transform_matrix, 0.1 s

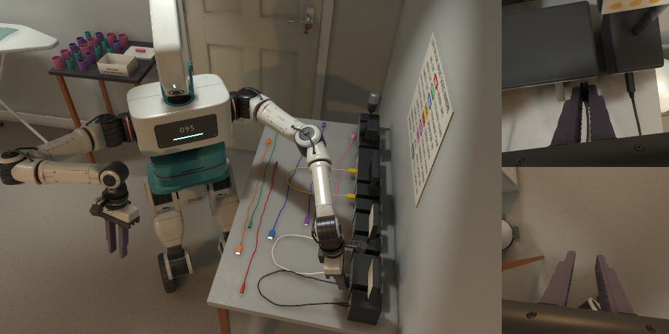R 408 -288 172, 21 -21 -96, -71 -71 0, 30. L 660 341 49, 14 24 -96, 86 -51 0, 11. Base. Camera 1218 -118 1159, -70 22 -68, 31 95 -2
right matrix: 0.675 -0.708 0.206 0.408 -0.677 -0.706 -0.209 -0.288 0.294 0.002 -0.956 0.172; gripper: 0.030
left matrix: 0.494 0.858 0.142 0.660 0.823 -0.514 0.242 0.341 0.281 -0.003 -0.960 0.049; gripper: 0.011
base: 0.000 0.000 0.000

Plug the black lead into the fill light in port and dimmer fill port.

right matrix: 0.675 -0.709 0.205 0.409 -0.677 -0.706 -0.210 -0.287 0.293 0.003 -0.956 0.172
left matrix: 0.487 0.858 0.165 0.668 0.815 -0.514 0.267 0.355 0.314 0.004 -0.950 0.048; gripper: 0.000
